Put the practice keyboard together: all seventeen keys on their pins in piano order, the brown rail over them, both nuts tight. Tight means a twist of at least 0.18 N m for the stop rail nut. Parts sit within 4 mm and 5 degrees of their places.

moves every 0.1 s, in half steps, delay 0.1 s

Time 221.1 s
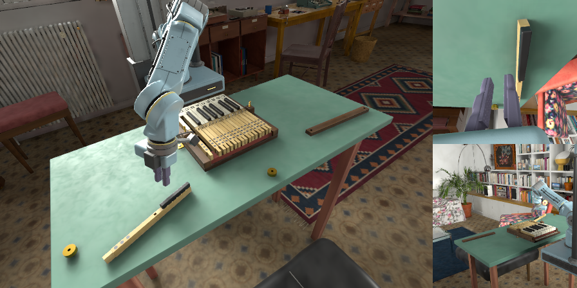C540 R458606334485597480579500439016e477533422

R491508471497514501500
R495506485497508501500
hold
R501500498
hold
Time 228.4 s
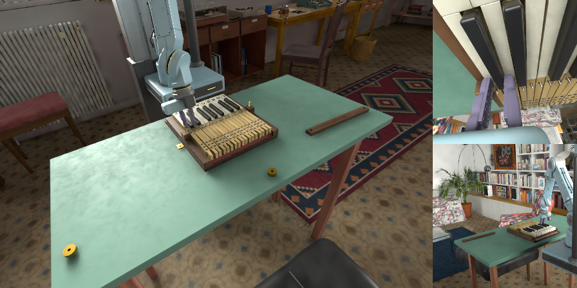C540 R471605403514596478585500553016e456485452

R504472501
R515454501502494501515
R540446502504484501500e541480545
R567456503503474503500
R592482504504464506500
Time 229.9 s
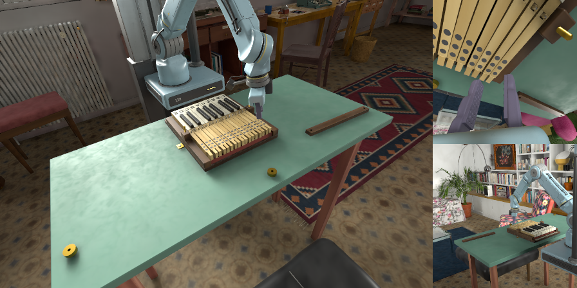C540 R535599406510599499512500599031e493499457

R603514504500458506500
R604520502500458506500
R602526501498458506500
R599526502498460506500
R589524503498464506500
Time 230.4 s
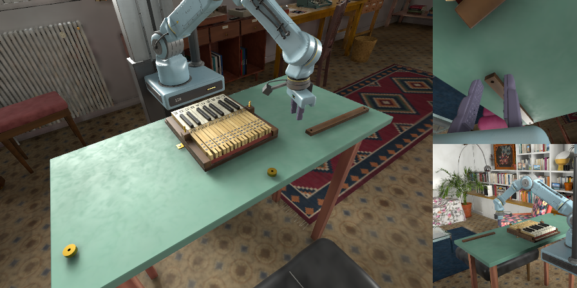C540 R565604407503600501469500595031e509518454

R571520503499472504500
R549514501497480501500
R526508499497488501500
R511504498
R504500499
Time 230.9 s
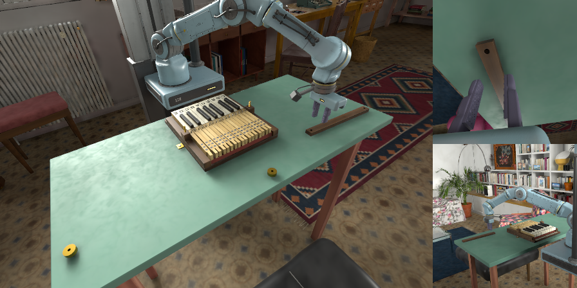C540 R577607407500600500454500589031e516531454

hold
hold
hold
R506508502
R514518503
R512528502
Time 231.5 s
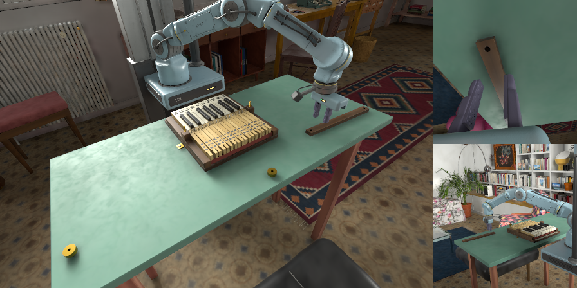C540 R578609408500600500454500589031e517533454

R506532502
R501532503
R500526500
R500516500
R500510500
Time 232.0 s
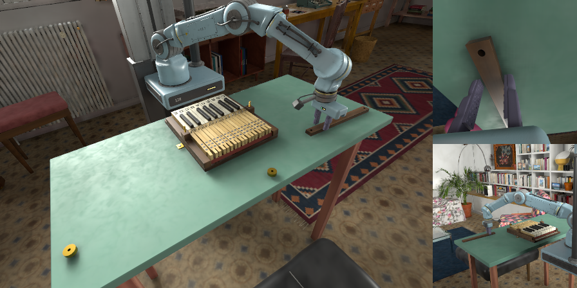C540 R580616408500600500454500589031e519537453

hold
hold
R500500500500500500469
hold
hold
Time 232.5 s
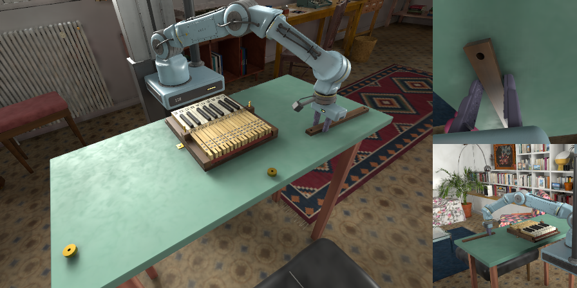C540 R580617408500600500454500589026e519537453

hold
hold
hold
hold
hold
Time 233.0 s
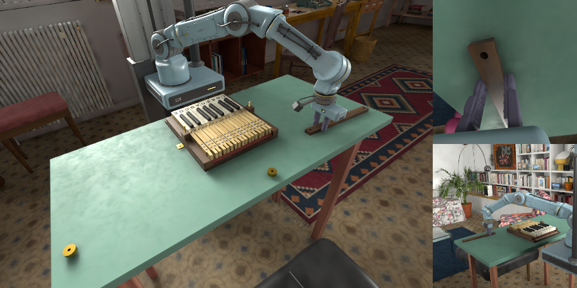C540 R580617408500600500454500589024e519537453

R500478500
R496454499
R476438496e482446508
R450436492e468422507
R425444490501498498500e451410501
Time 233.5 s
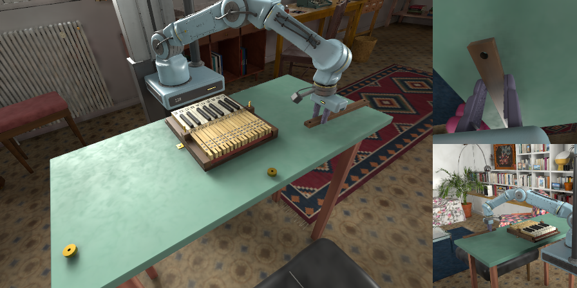C540 R574606407500600500454500589024e515527455

R407458487
R397470486
R394476487500498500500
R394484487500496500500
R395488485
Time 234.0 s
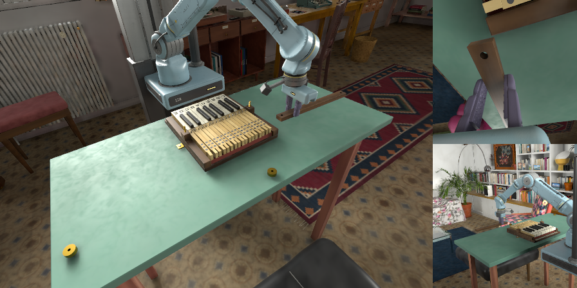C540 R544598403501600499451501587024e498506454

R393490484502498501500
R392490486
R392490486500498500500
R395488485500496500500
R393490484
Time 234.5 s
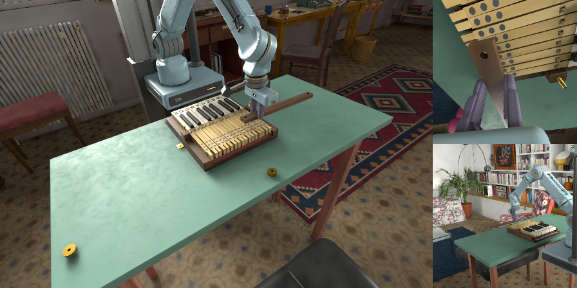C540 R518595399500600500450500586024e481495452

R393490484500498500500e443472498
R394490487500498500500e444476501
R392490486501498498500e441478500
R397492486501498498500
R401492485500498500500
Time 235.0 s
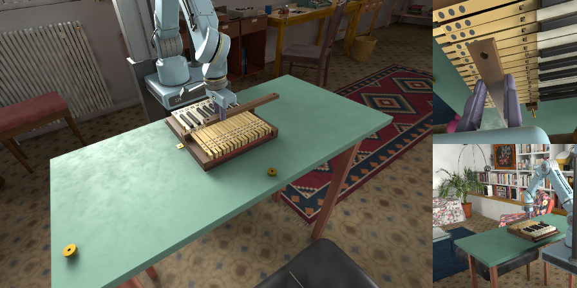C540 R489593395501600500448501585024e465488451

R425502490
R449512494502498501500
R474516497
R490510498500500500500
R500506500
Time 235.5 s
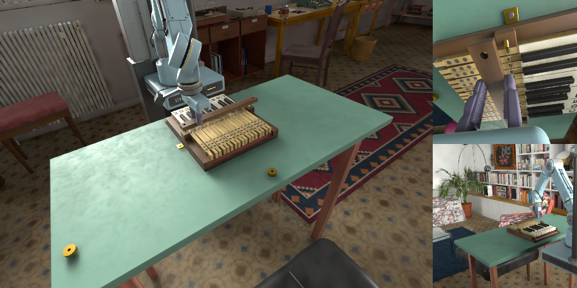C540 R476595394500600500447500585024e459488449

hold
R500500500
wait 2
R499498504
R497500508
R496500511
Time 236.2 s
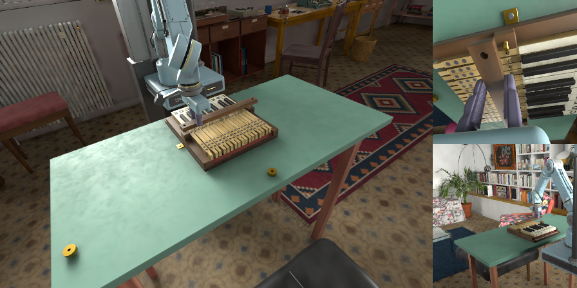C540 R476595394500600500447500585024e458488450

R496500511501500498500
R498498512
R498498512
R498498512
R497498509
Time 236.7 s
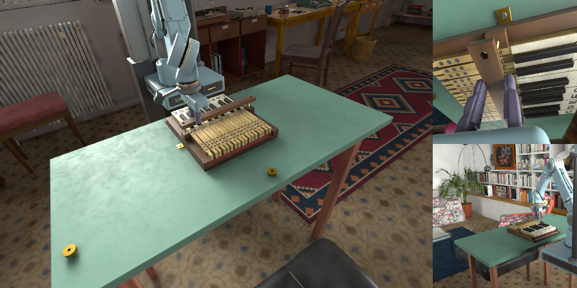C540 R475595397501600500447500585024e457486451

R497500508
R498500506
R499502504
R499504502
R499506502
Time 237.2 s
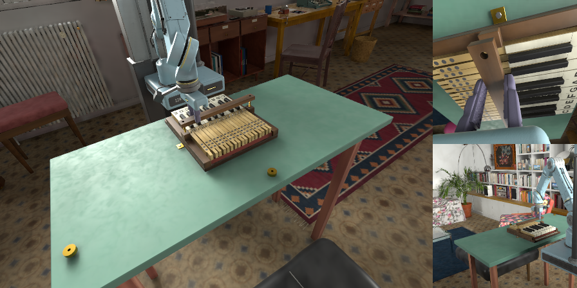C540 R474596399501600500447500585024e457486452

R500508500
R500508500
R500510500
R500510500
R500510500
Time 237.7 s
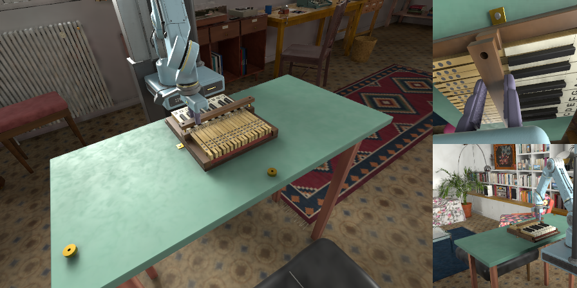C540 R474598399501600500447500585024e458487450

R502510501
R502510501
R500510500
R500510500
R500510500
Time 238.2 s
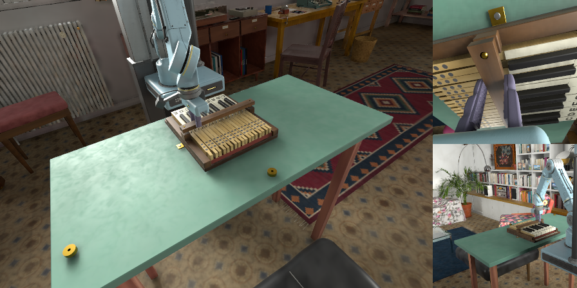C540 R474601399501600500447500585024e458488449

R500508500
R500506500
hold
hold
R500502500500498500510
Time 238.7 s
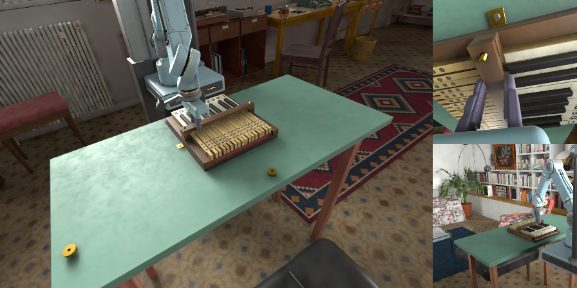C540 R474602399501600500447500585024e458489448

R500502500500500500507
R500502500500500500500
hold
R500496500
R500478500
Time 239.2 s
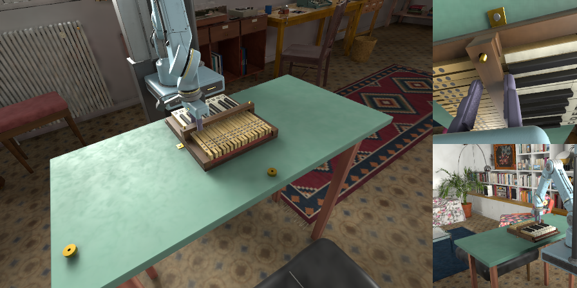C540 R474603399500600500447500585032e458489448

R503460499
R523456483
R547464464
R570484449
R579504442
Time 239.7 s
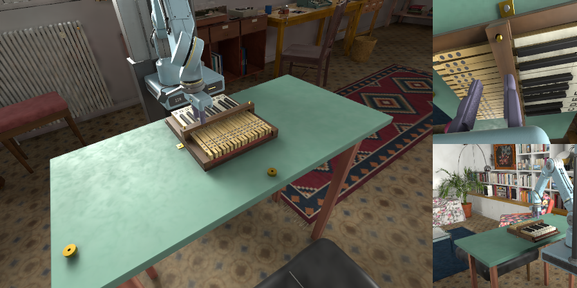C540 R481593394501600500447500585032e462489449

R583516437
R583520437500502500500e557558459
R582522438e557564461
R581522440
R580524440
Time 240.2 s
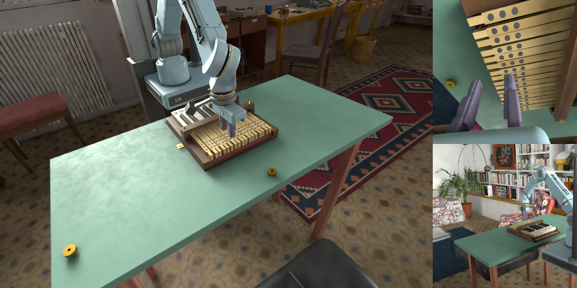C540 R504598377500600500447500585032e476505438

R582526438
R579532442
R570532447
R554528456
R540522466
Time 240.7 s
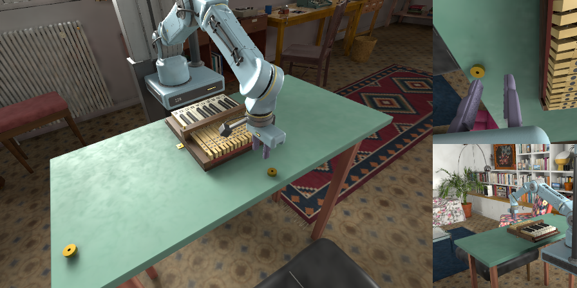C540 R525605362500600501447500585032e488531428

R524512481498502499500
R512506491
hold
R501502498
hold
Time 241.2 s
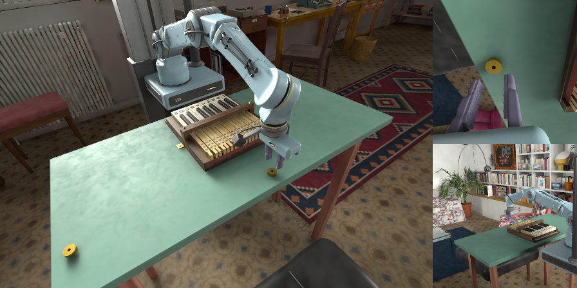C540 R529608358500600500448501585032e490537427

hold
R499510497
R498522495
R498532495
R498532499
R499528502
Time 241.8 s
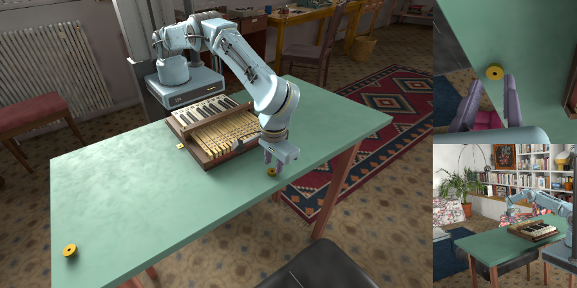C540 R529613357500600500448501585032e490541426

R500524500
R500516500
R500510500
hold
R500502500502500501468
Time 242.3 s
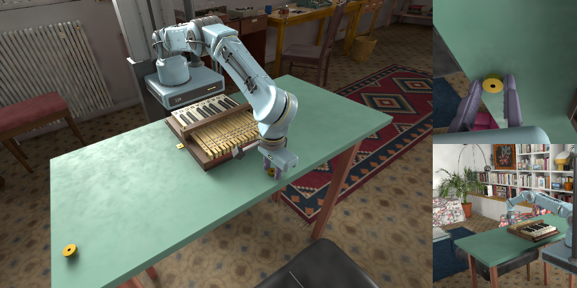C540 R529617358500600500448501585032e490543425

hold
hold
hold
hold
hold
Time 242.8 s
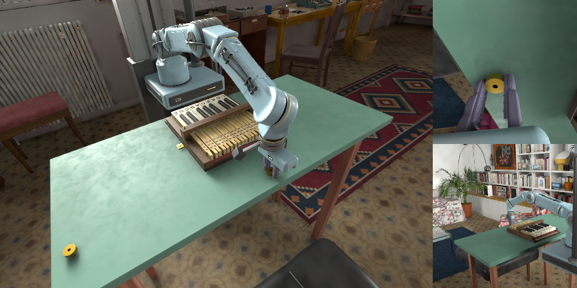C540 R529617358500600500448500585024e490544425

R500496500
R500476500
R501454504498496499500
R497440525498482499500
R493438549500468500500
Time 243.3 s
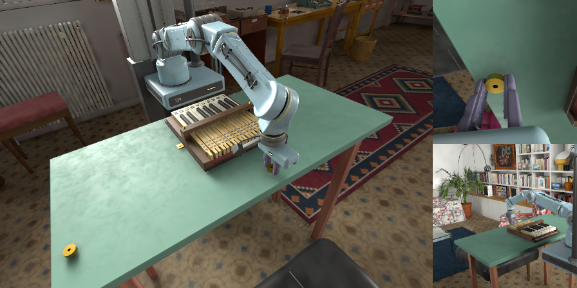C540 R529611359501600500446501584023e489536427

R488448572500454500500
R486462586500446500500
R484468596502438501500
R483470600502434501500
R483474605500432500500
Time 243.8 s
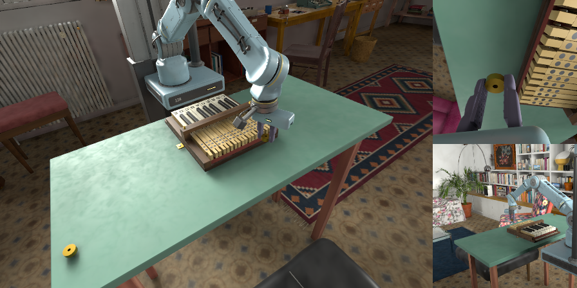C540 R525599380500600500413500549023e482508439

R482476608500430500500
R484476609502430501500e470432553
R482476608502430501500
R482482606502430501500
R481488604502432501500
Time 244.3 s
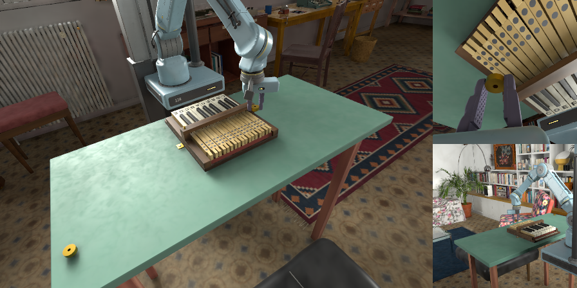C540 R520593410500600499401500485023e473490453

R487500589503442499500
R489512564503458499500
R493518536502476501500
R499514515500490500500e495506490
R501508503e494506487
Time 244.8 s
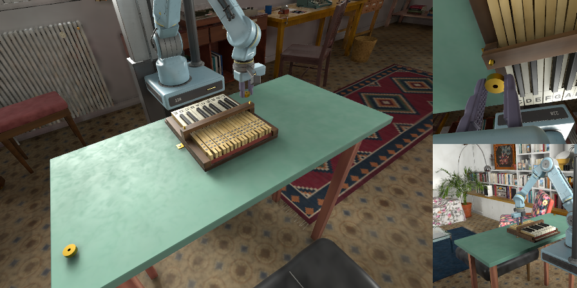C540 R517595428500600500415500447023e469486457

R501504498
hold
R500500500
hold
R501500498
R505500493
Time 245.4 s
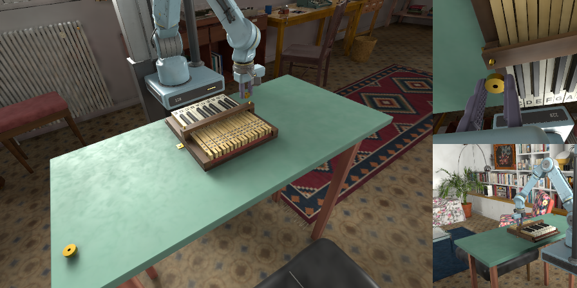C540 R517596427500600500415500447023e469486456

R506502489
R508502490
R507502492
R505502491
R505500491
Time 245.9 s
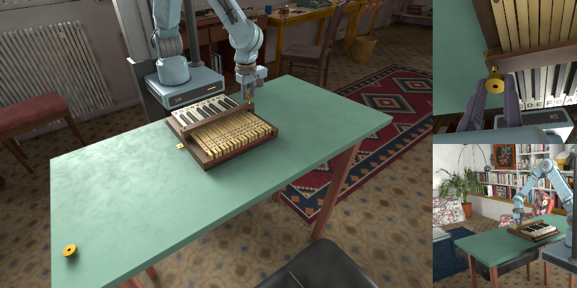C540 R519596425500600500415500447023e470488454

R505500491
R505504493
R503506497
R503506499
R500506500
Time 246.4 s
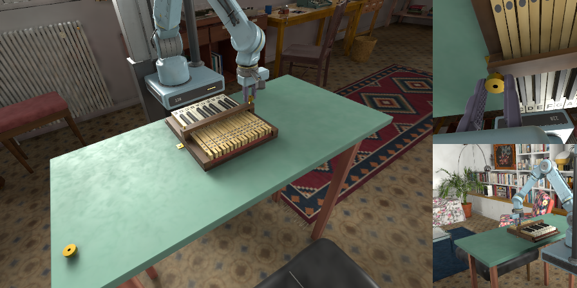C540 R520597423500600500415500447023e471489453

R500506500
R500506500
R500508500
hold
R500500500
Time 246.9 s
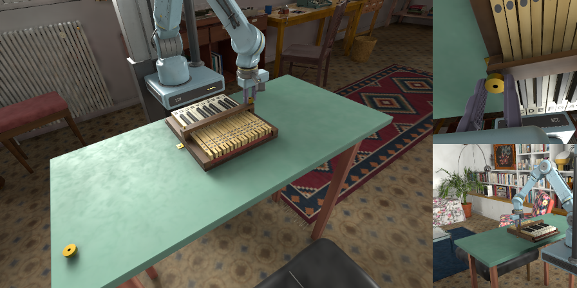C540 R520599424500600500415500447023e471490452

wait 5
R499500502500522500506
R499500504500550500500
R497500508500580500500
R498500510499602502500
R500500511499610502500
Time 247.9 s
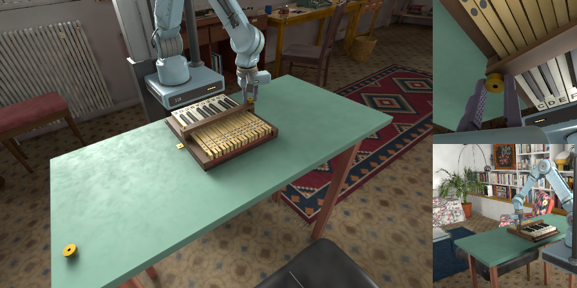C540 R520599425500600500400500499024e475488457

R503500510499612502500
R505500508499612502500
R508502507499612502500
R509502505499612502500e539500533
R509502503499612502500e541502534
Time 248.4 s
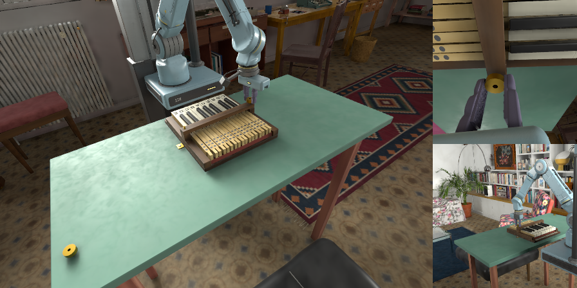C540 R522599428500600500459500591024e483487465

R511502500499612502500e538506531
R510502497499614502500e538508529
R508502495499610502500
R507502492499612502500
R505502491499612502500
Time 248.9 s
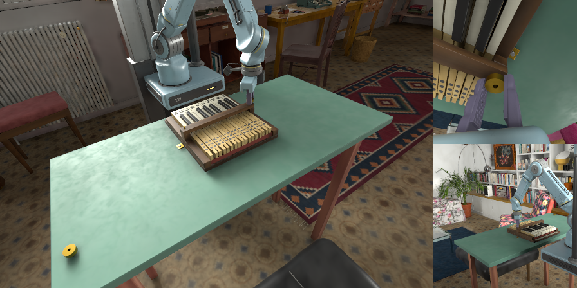C540 R524599428501600500551500586024e493488473

R504502489499612504500
R502502488499612504500
R500502487499612502500
R497502486499612502500e541522528
R494502487499612502500e543526528
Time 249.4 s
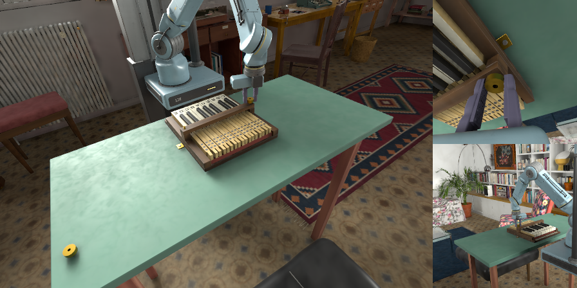C540 R526599425501600500600499498024e503493480

R491502488499612502500
R489502490499612504500
R488502491499612504500
R488502493499612502500
R485502495499612502500
